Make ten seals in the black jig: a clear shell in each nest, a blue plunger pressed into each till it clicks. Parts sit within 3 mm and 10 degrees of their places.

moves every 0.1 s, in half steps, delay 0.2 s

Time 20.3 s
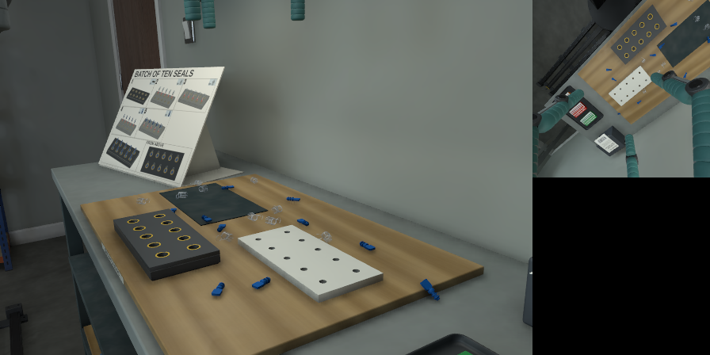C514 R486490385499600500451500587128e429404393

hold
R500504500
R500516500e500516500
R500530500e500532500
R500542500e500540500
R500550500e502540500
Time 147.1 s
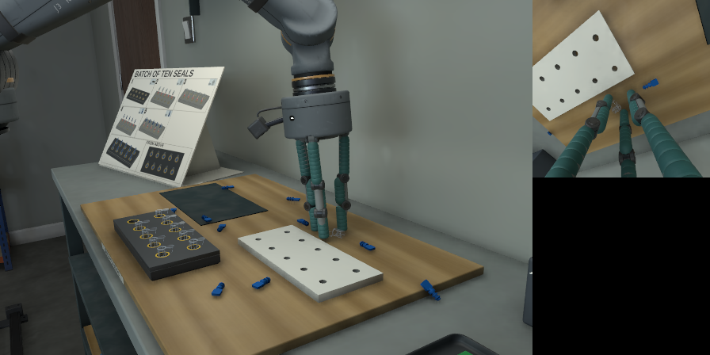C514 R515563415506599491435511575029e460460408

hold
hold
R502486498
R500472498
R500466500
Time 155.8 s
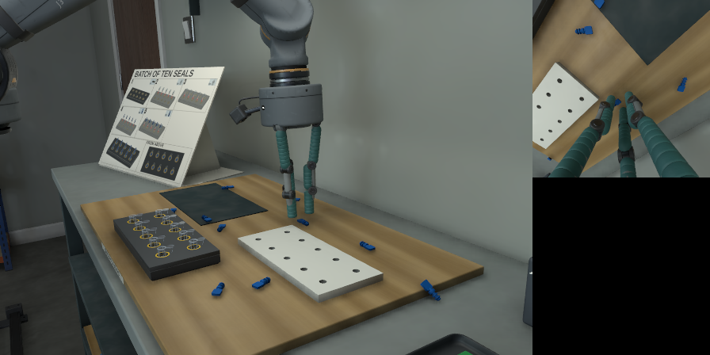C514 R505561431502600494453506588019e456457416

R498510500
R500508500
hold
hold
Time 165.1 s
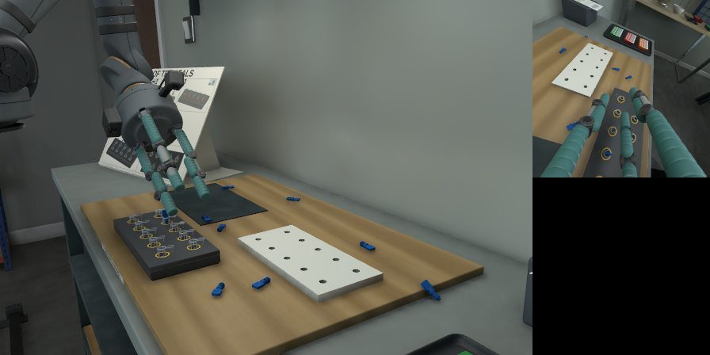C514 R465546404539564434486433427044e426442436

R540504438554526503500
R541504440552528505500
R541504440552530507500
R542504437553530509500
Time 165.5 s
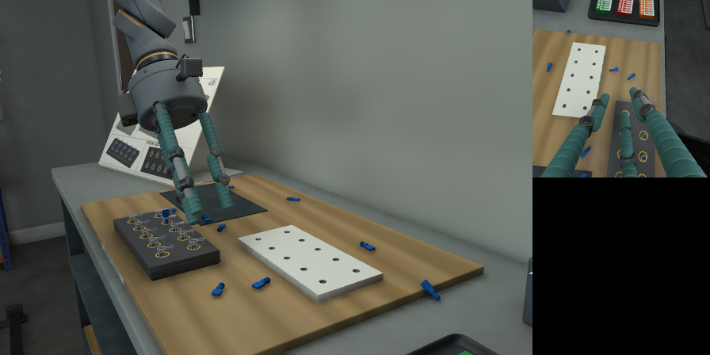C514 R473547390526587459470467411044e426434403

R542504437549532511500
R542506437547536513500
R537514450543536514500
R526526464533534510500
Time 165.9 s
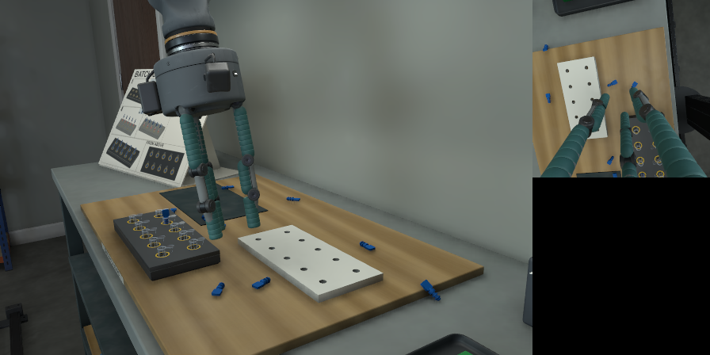C514 R483548377510599489448496415044e431436382

R515536479520524507500
R504540494508512504500
R500536500
R498530502
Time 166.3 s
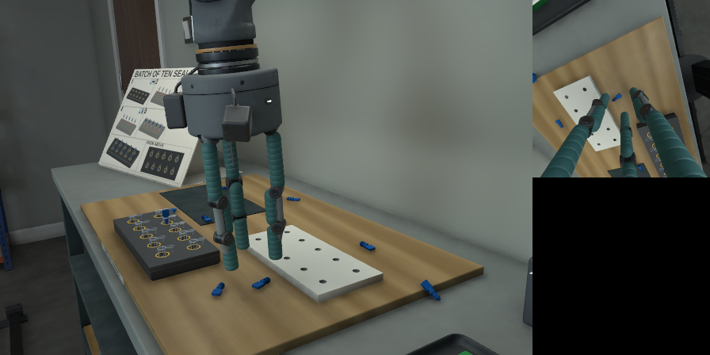C514 R487555371504600505433506426044e439443372

R498520502
hold
hold
hold
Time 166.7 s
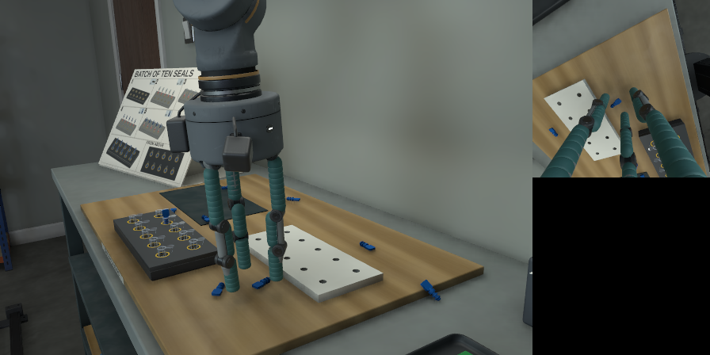C514 R487559371504600504433506426044e441445372

R500502500500500500475
R500508502
R500512502500500502500
R500512502
R500510500
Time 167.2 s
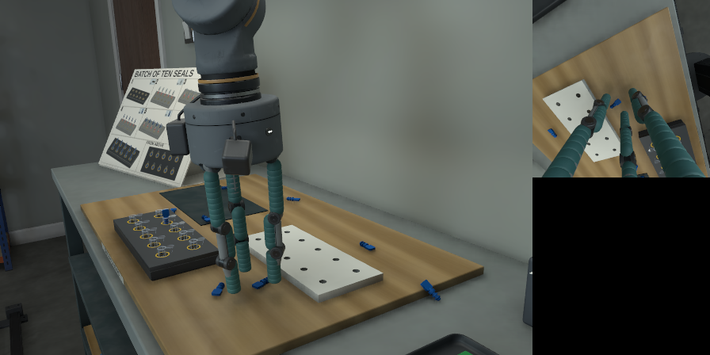C514 R487561372503600504433506426033e442445372

R500510500
R498510500
R500508500
hold
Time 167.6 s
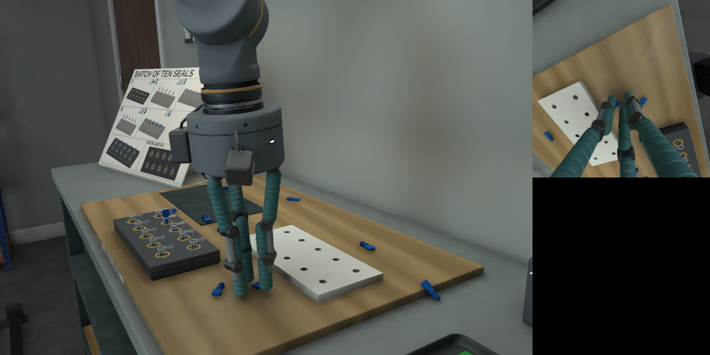C514 R487563372503600504433505426019e443447372

hold
R500500500500500500491
hold
hold
hold
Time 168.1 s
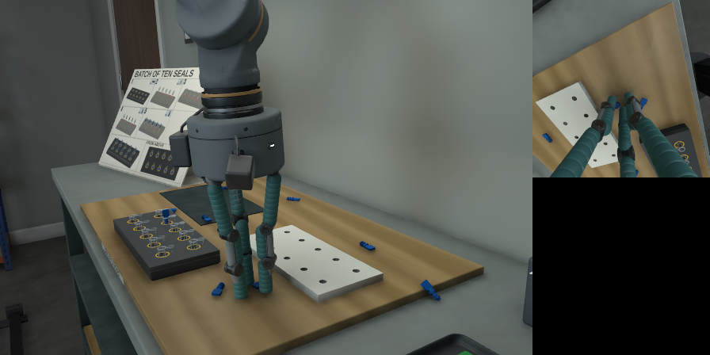C514 R487563372503600504433505426018e444447372

hold
hold
R500486500
R500472500500500500507
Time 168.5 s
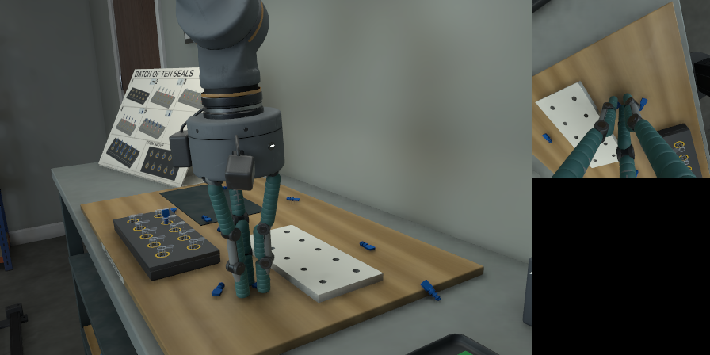C514 R487563372503600504433505426013e444447372

R498466500
R496464502500498500490
R489458513496492498500
R474454528488484495500
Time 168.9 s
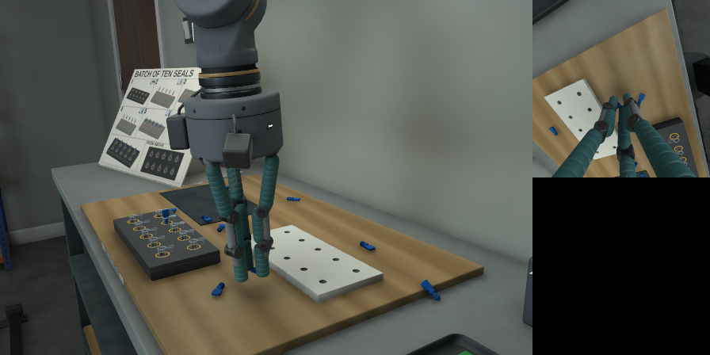C514 R487556372504600504433506426013e440443373

R451464551475472489500
R430480572465464488504
R423490581455462489500
R425494581451464491500e454482599
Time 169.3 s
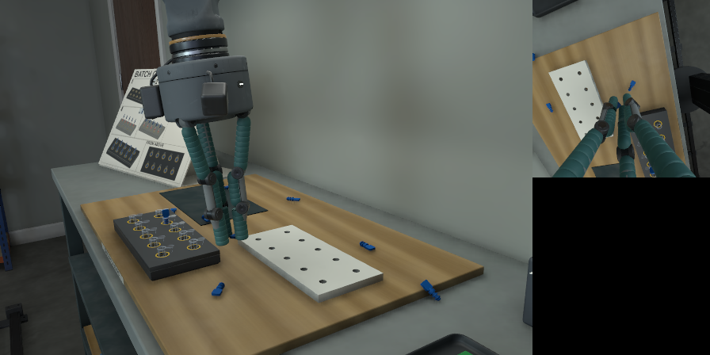C514 R476549382512599490449497414013e426434384

R427496580449468491500e472500600
R428496576448470493500e487514613
R428496576448470495500e488528635
R428496576446472497500e479542655
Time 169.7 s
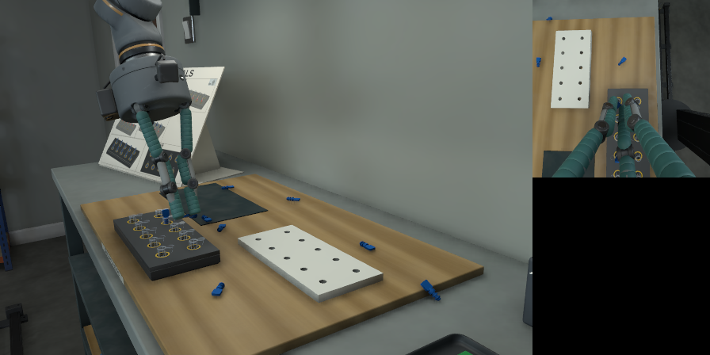C514 R460547399527587459471467410013e418432407

R430498568444476499500e470554664
R437498560444478501500
R455498545442480503500
R470498530440482506500
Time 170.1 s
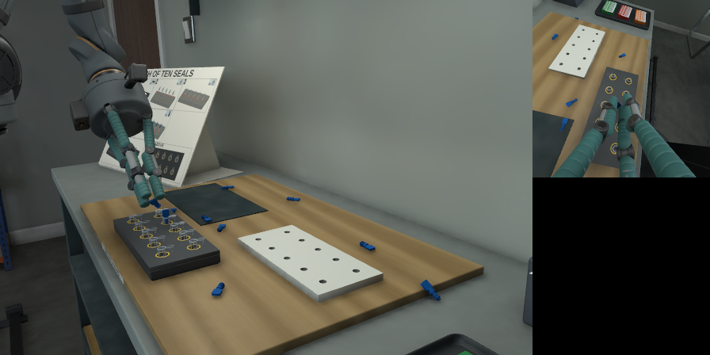C514 R446546413540564434486433427013e412443441

R485498513440486507500
R494498504440488509500
R500500500445488513500
R500502500451490517500
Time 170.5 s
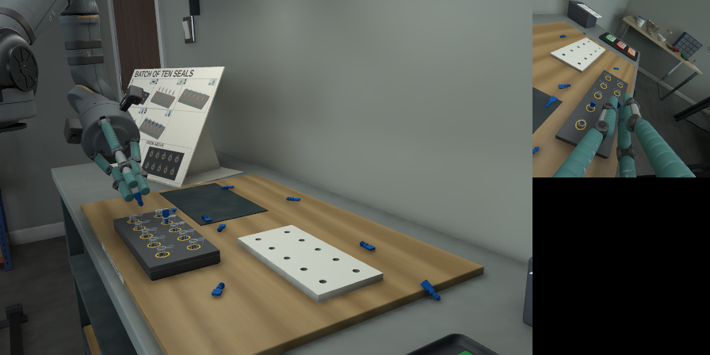C514 R442545417547531417497407464013e407464471

R500510500467494516500
R500518500482496509500
R500520498494498504500
R500518500
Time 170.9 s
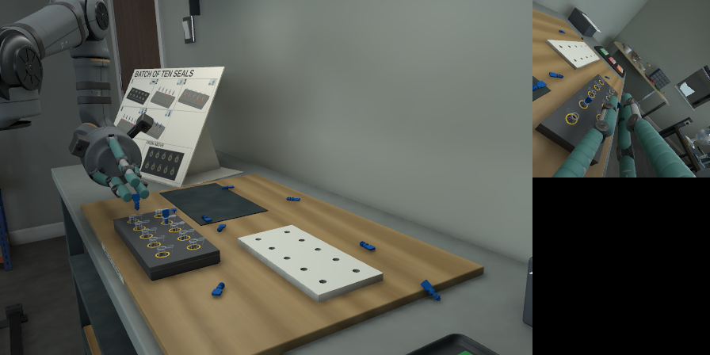C514 R442547418549512414508401491013e406479482

R500510500
R500502500500500500500
hold
hold
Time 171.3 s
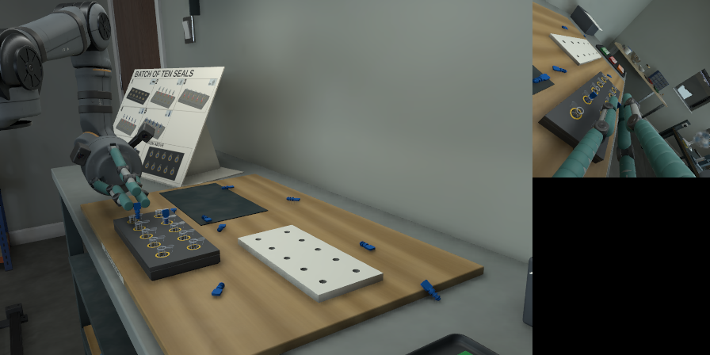C514 R442549417549512414509401491013e406481482

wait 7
R500504500
R500510500
R500512500
R500510500500500500490
R500510500
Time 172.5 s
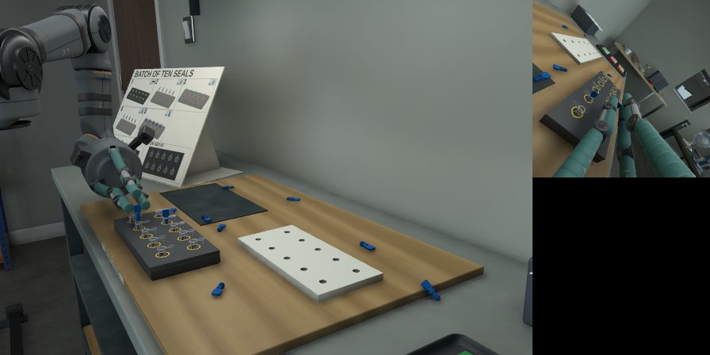C514 R442551417549512414508401492013e406483483

R500512500
R500512500
R500510500
R500512502
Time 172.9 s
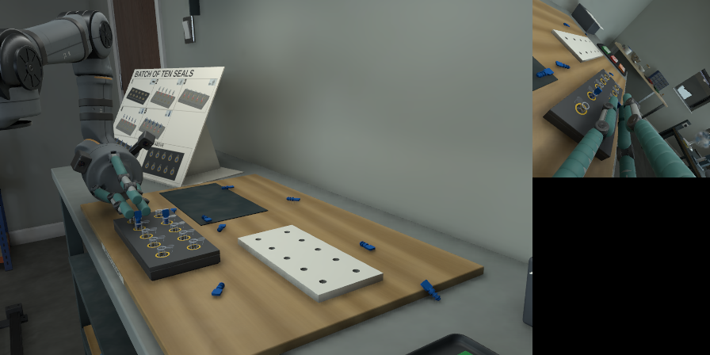C514 R442553417549511414508401492013e406486484

R502512502
R502514502
R504518502
R504518502
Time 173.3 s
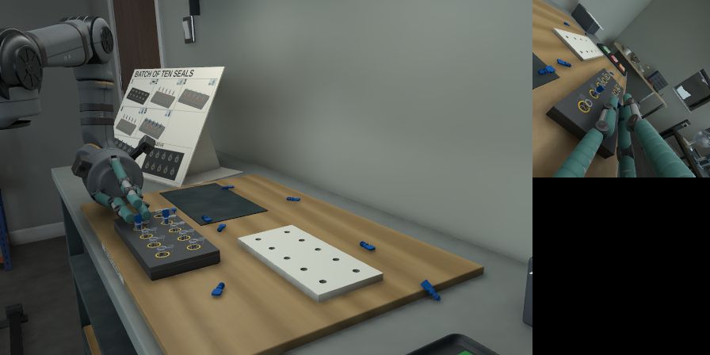C514 R442554417549510413507400493013e407488484

R504516502506500504510
R502508500
R500500498
R498496496
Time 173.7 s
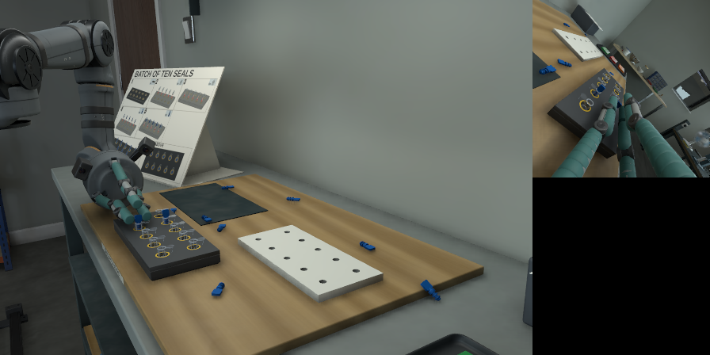C514 R442555418550510414507401492019e406488484

hold
R500500500500500502490
hold
R500500500
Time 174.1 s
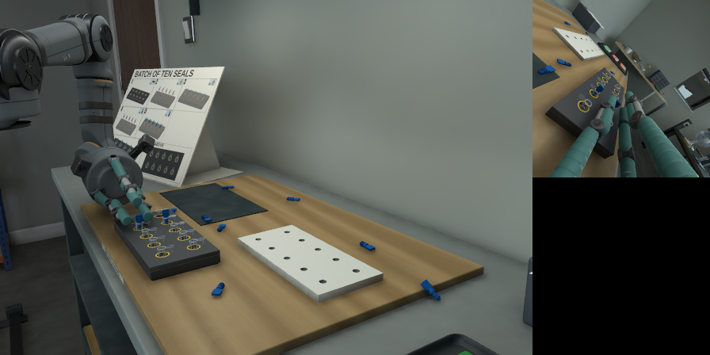C514 R442554417549512414508401491021e406486484

hold
hold
R500500500500500500504
hold
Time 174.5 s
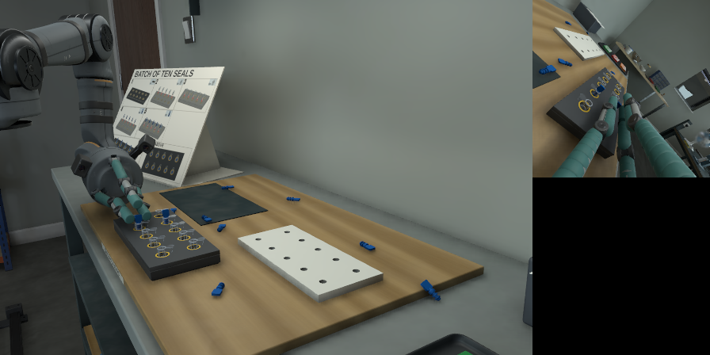C514 R442554417549512414509401491014e406486484

hold
R500500500
R500492500
R500478500
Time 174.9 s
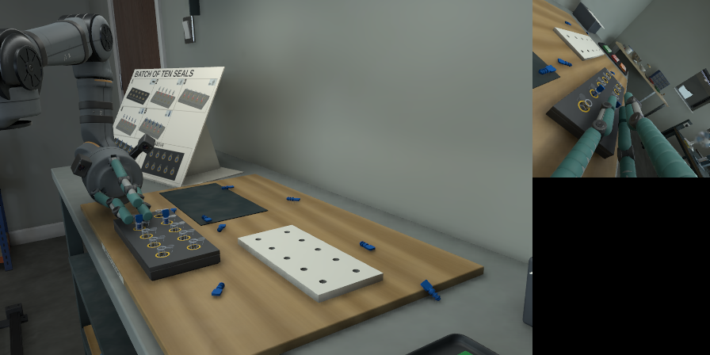C514 R442554417549512414508401491018e406486484

R500468500
R500466500
R502468508506500504526
R509474519515502509500
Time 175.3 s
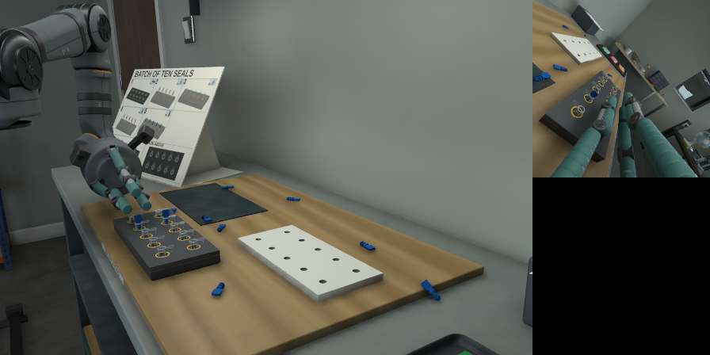C514 R442548417549512414509401491018e406480482

R516484531525502515500
R521496543537504520500
R523500553550512505500
R527500556563528480500
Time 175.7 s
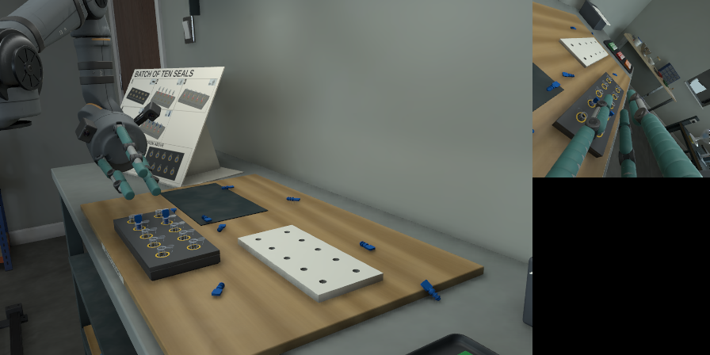C514 R445545424545535417519406471041e410461473

R527502555568546460500
R525502549565558450500
R525504547563568448500
R523502545561574450500
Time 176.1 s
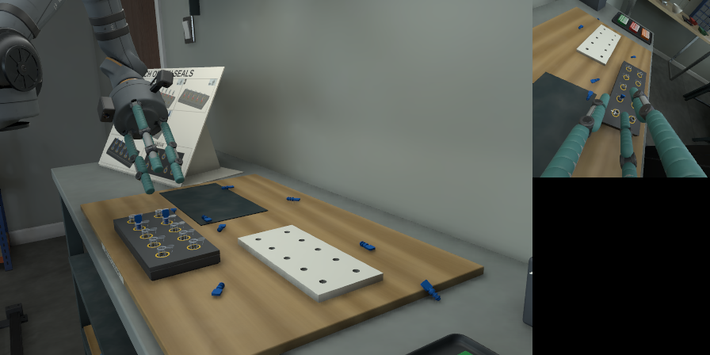C514 R450545436534563430482432429044e416448457

R523502545557578455500e521484445
R523504545556582461500e525494448
R525504543552586467500
R525504543548590471500
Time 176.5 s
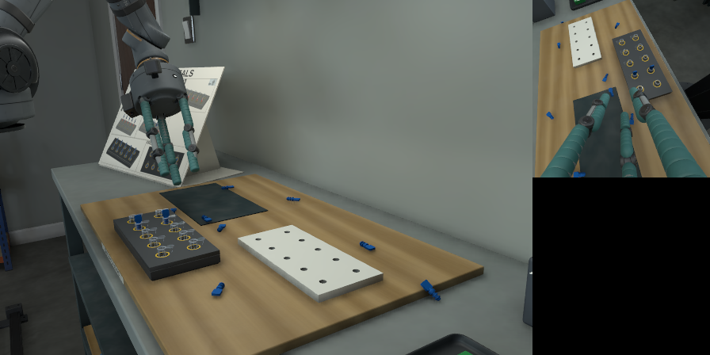C514 R455546446522582447423480439044e421445446

R523504545545594475500
R521504545541596482500
R523506545537600486500
R523506543532600492500
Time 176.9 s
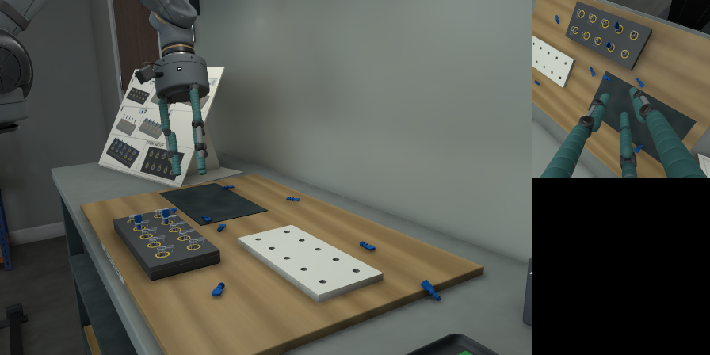C514 R460546456507594466401509504044e428445439

R523506545528602496500
R523506545522604497500
R521504545514604497500
R519504545508602500500
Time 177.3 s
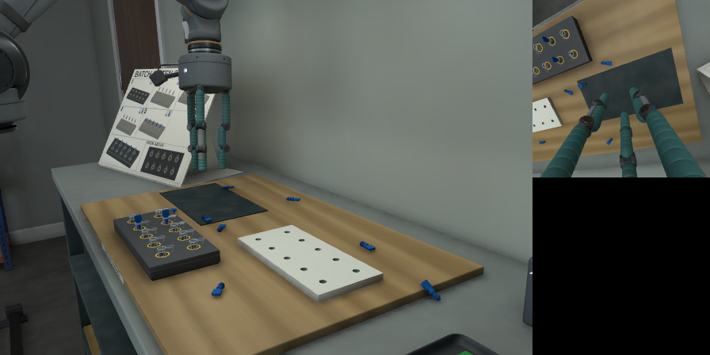C514 R465547466494599486434506575044e435447436

R519504545502602500500
R519502543496604498500e519526521
R516502541492604496500e513524523
R514502535490602495500e510518525
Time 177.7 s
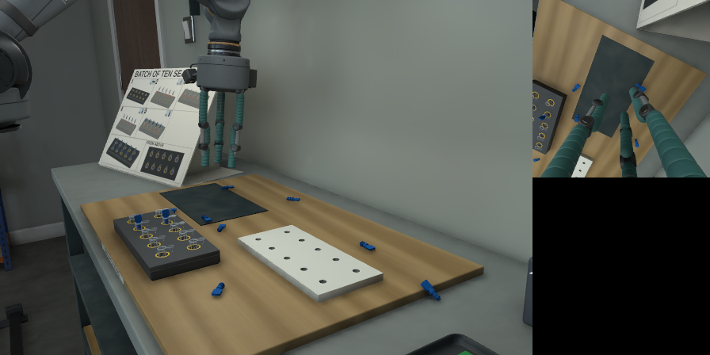C514 R469548475487599495507506600044e440452440

R512500529488602495500e507516524
R512500525488602495500e505514520
R509508518490590495500
R505518514492572496500
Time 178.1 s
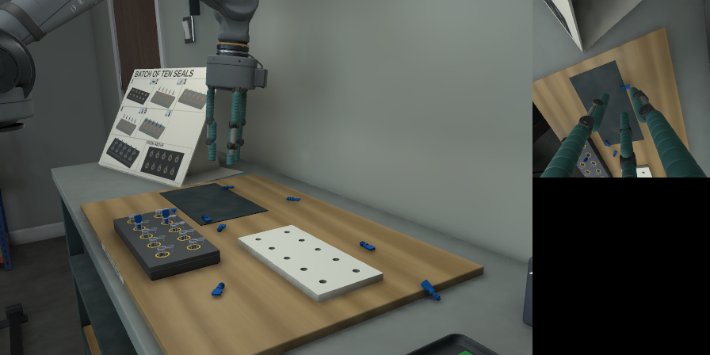C514 R472548482487599495575513565044e442456446

R502530508496546498500
R502538504498520498500
R500536500
R500530500
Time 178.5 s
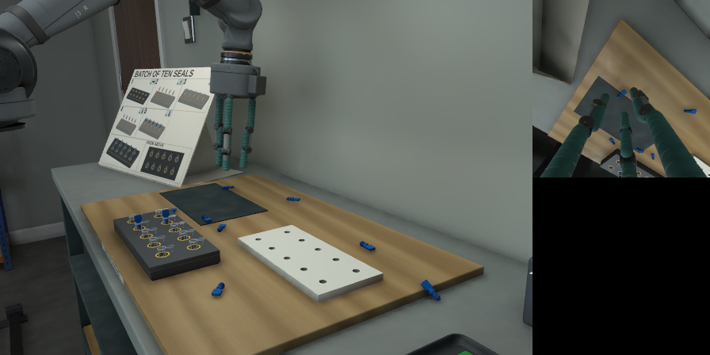C514 R473554484487599495594514532044e444460448

R500520500
R500510500
hold
R500498500500502500500
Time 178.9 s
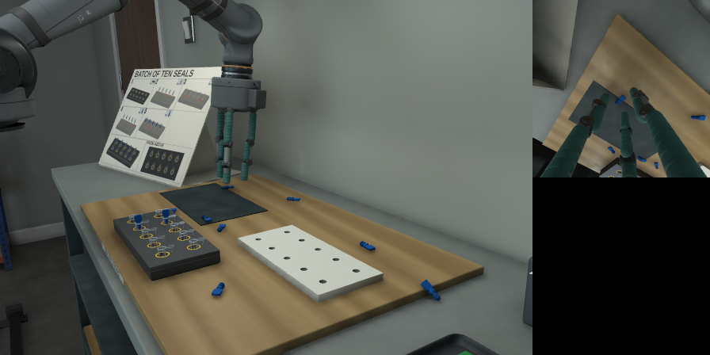C514 R473559484488599495594513532044e444461449

hold
hold
R502502500502500496474
R502506498503502490500
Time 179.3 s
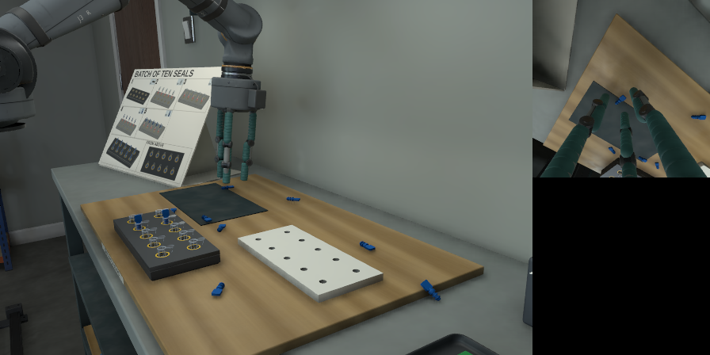C514 R473559484488599495594513531044e444461449

R500508496503504486500
R498506496505504484500
R500506498503504488500
R500508498502502494500
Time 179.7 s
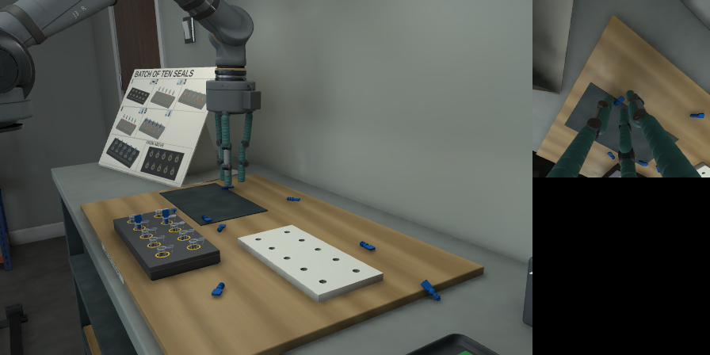C514 R473560484497600498596503529020e441458446

R500512500
R500512500
R500510500
R500506500
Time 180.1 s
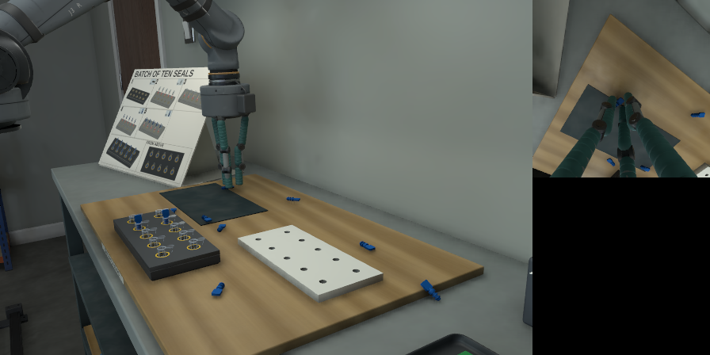C514 R473562483500600499596500529018e440458446

hold
hold
R500500500500500500492
hold
hold
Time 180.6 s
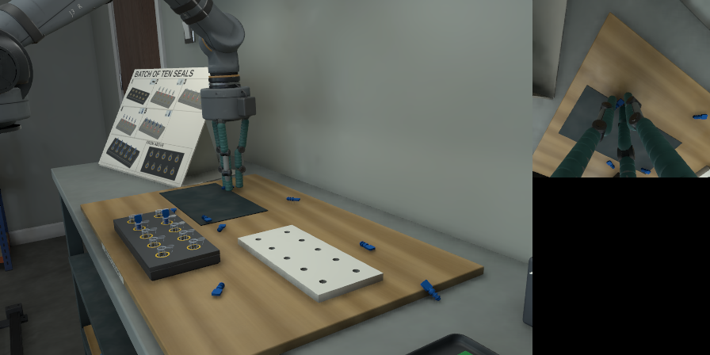C514 R473563483500600499596500529018e440458446

hold
hold
hold
R500486500
R500474500500498500500
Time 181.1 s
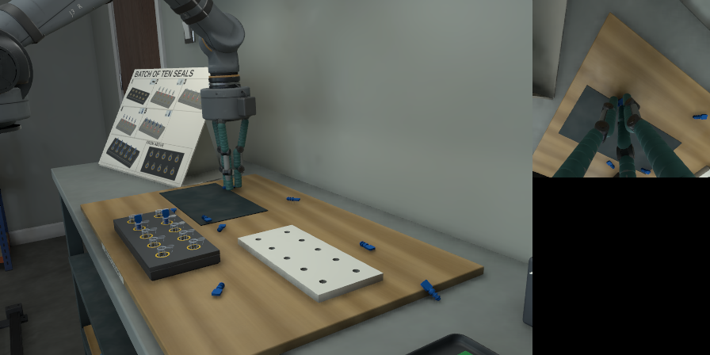C514 R473563483500600499596500529012e440458446

R500478500500490500500
R502492500502476500500
R508498502506454498500
R512498503508434498500
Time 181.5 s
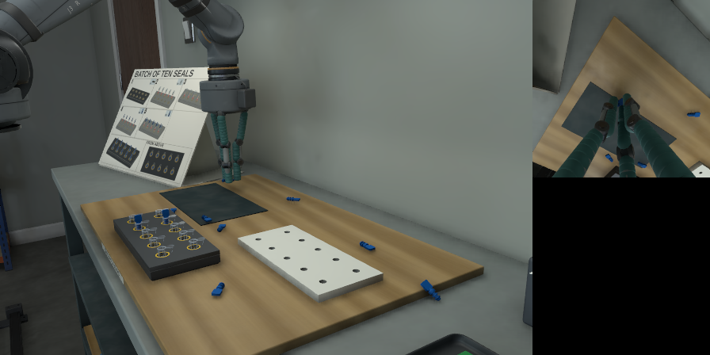C514 R473559484500600500593500537012e439456445

R514498505510420495500
R516500505510414493500
R514500505510420491500
R512500505508432492500
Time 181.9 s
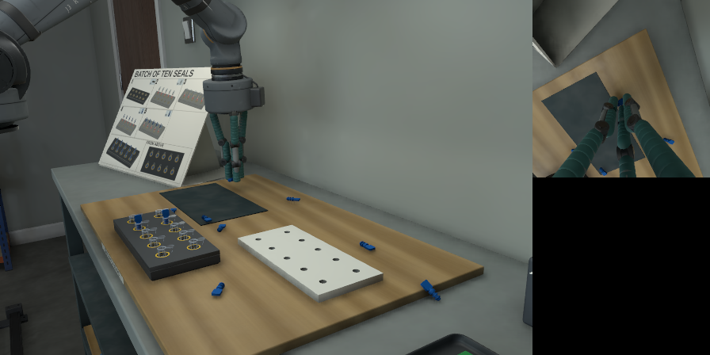C514 R476559484501600507558494581012e441456441

R508504502504454494500
R504510502502476498500
R500514500500490500500
R500512500
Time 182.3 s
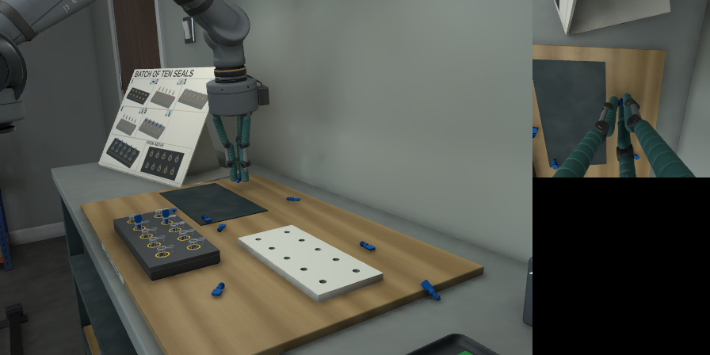C514 R478560485502599511524489596012e442456440

hold
hold
R500500500
hold
hold
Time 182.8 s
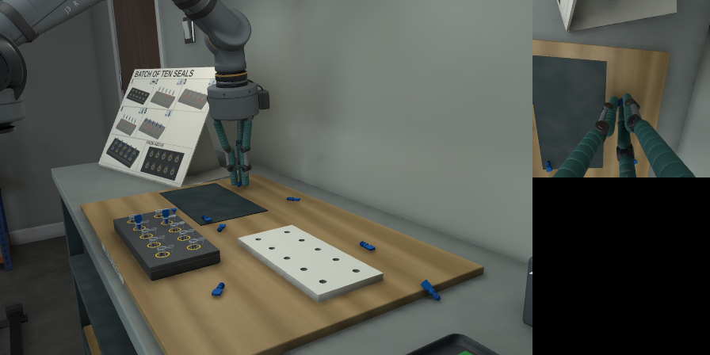C514 R478562485502599511523489597012e442457440

R500504500
R500508500
R500508500
R500506498
R500504498
hold
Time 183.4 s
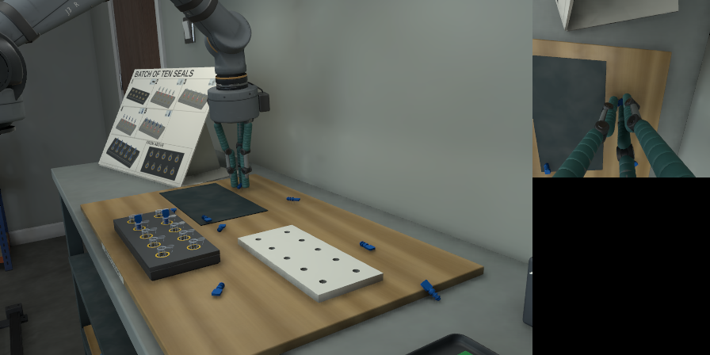C514 R478563485502599511523489597012e442458440

hold
R500500502500500500505
hold
R500500500
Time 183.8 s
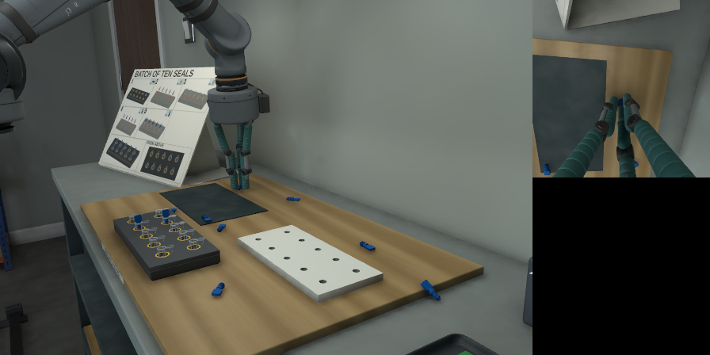C514 R478563485502599511523489597014e442458440

hold
R500492500
R500478500
R500474502498500500500
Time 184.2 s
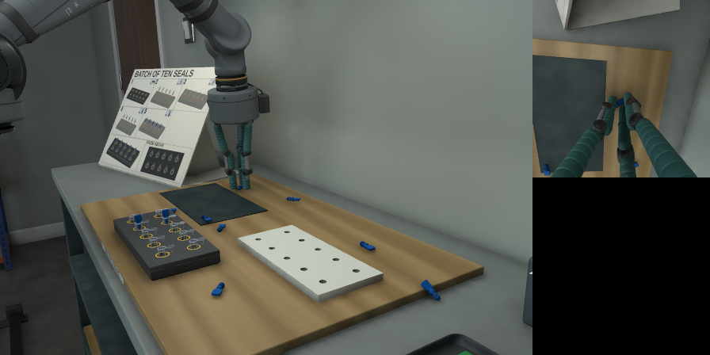C514 R478563485502599511523489597018e442458440

R500482504492500500500
R500490508486500503527
R501492514478500505500
R501496514478500505500
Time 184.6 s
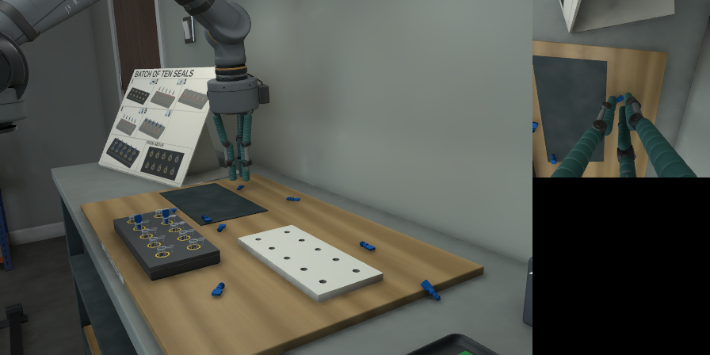C514 R478558486501600506523494597018e442457443

R499502510486500503500
R500506502492500500500
R500508498
R500506500
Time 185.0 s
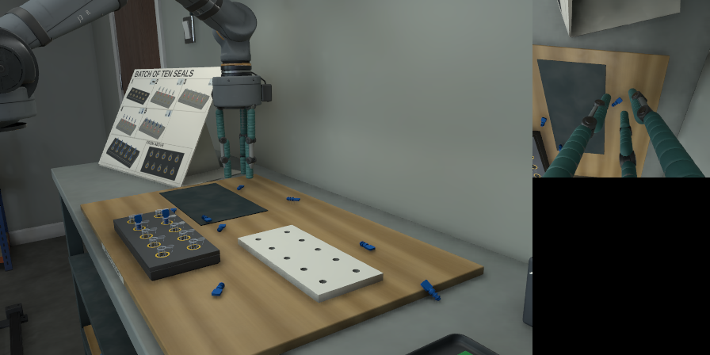C514 R478558488498600494523506597045e443462452

hold
hold
R500502500500500500474
R502506500500502500500
R504508502500506500500
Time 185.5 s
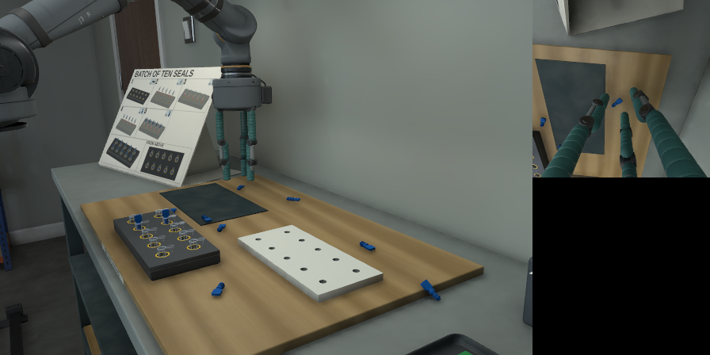C514 R478559488498600494523506597044e443462452

R506510502498508500500
R504512500
R500512502500502500500
R500510500
